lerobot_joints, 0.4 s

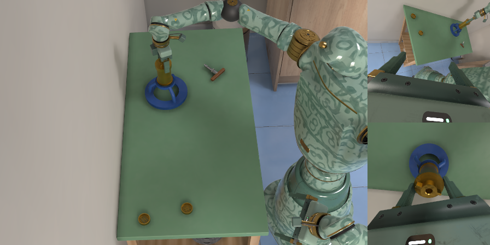R joints 108 64 -104 62 -118 108 146, 506 -549 194, 0 0 -100, 5 100 0, 70. L joints 78 69 -37 94 -96 111 -43, 468 328 390, 25 -70 -67, -70 -61 37, 110. Torso joints 358. Base. Camera 941 795 1698, -21 -55 -81, -92 40 -4
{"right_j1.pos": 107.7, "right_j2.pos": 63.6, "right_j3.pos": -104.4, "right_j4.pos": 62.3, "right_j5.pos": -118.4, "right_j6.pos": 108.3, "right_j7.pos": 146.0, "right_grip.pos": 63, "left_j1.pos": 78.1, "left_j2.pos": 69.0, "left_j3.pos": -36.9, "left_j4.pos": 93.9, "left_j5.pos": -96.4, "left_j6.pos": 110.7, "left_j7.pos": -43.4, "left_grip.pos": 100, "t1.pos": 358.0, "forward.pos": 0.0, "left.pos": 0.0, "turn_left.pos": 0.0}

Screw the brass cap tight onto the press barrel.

{"right_j1.pos": 106.4, "right_j2.pos": 63.5, "right_j3.pos": -102.4, "right_j4.pos": 62.1, "right_j5.pos": -119.5, "right_j6.pos": 108.9, "right_j7.pos": 162.8, "right_grip.pos": 76, "left_j1.pos": 78.0, "left_j2.pos": 69.0, "left_j3.pos": -36.9, "left_j4.pos": 93.8, "left_j5.pos": -96.3, "left_j6.pos": 110.6, "left_j7.pos": -43.4, "left_grip.pos": 100, "t1.pos": 358.1, "forward.pos": 0.1, "left.pos": 0.0, "turn_left.pos": 0.0}
